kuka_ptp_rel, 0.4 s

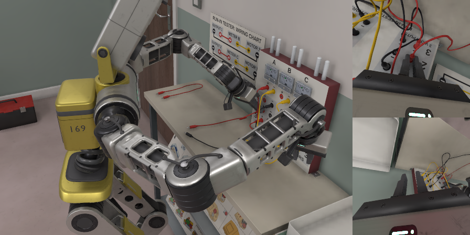R joints 107 62 -91 86 110 -80 -27, 521 -300 234, 29 37 -88, -79 61 0, 23. L joints 97 39 -103 105 50 -66 101, 570 145 119, 68 0 -73, -28 92 -26, 10. Torso joints 341. Base. Camera 111 -972 798, 10 85 -52, 99 -13 -1

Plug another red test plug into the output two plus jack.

R: PTP_REL {A1 -0.08, A2 -0.19, A3 -0.04, A4 -0.27, A5 0.01, A6 0.02, A7 -0.09}
L: PTP_REL {A1 -0.22, A2 -0.32, A3 -0.18, A4 -1.03, A5 -0.55, A6 0.33, A7 -0.52}
L: GRIP(0.2)
